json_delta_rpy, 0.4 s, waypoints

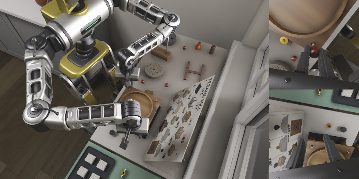R 510 -219 232, 0 0 -100, -82 -57 0, 38. L 299 -3 140, 0 0 -100, -86 -51 0, 18. Base. Camera 716 -427 1033, -36 40 -85, 78 62 -3

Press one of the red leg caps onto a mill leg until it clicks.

{"left": {"position": {"x": 0.4, "y": 0.7, "z": -14.5}, "grip": 0.00}}
